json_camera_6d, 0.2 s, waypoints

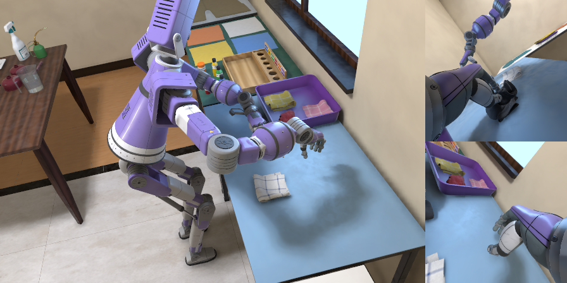R 372 38 1372, 16 72 67, 68 -57 46, 37, tips 15 21 124, 21 73 125, 4 73 125, -13 73 122. L 212 3 1588, 28 96 8, -15 -4 99, 2, tips 17 -42 123, 23 -60 126, 4 -58 125, -12 -51 122. Base. Camera 1876, -13 -74 -66
{"right": {"position": [0.372, 0.038, 1.372], "rotation": [-0.717, -0.385, 0.581, 0.680, -0.572, 0.459], "gripper": 0.037, "thumb": [0.015, 0.021, 0.124], "index": [0.021, 0.073, 0.125], "middle": [0.004, 0.073, 0.125], "ring": [-0.013, 0.073, 0.122]}, "left": {"position": [0.212, 0.003, 1.588], "rotation": [-0.949, 0.286, -0.131, -0.149, -0.044, 0.988], "gripper": 0.002, "thumb": [0.017, -0.042, 0.123], "index": [0.023, -0.060, 0.126], "middle": [0.004, -0.058, 0.125], "ring": [-0.012, -0.051, 0.122]}, "base": [0.000, 0.000, 0.000]}

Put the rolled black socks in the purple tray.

{"right": {"position": [0.372, 0.038, 1.372], "rotation": [-0.717, -0.385, 0.581, 0.680, -0.572, 0.459], "gripper": 0.037, "thumb": [0.015, 0.021, 0.124], "index": [0.021, 0.073, 0.125], "middle": [0.004, 0.073, 0.125], "ring": [-0.013, 0.073, 0.122]}, "left": {"position": [0.211, 0.003, 1.591], "rotation": [-0.949, 0.289, -0.128, -0.154, -0.070, 0.986], "gripper": 0.000, "thumb": [0.019, -0.067, 0.111], "index": [0.020, -0.039, 0.118], "middle": [0.004, -0.049, 0.121], "ring": [-0.012, -0.052, 0.122]}, "base": [0.000, 0.000, 0.000]}
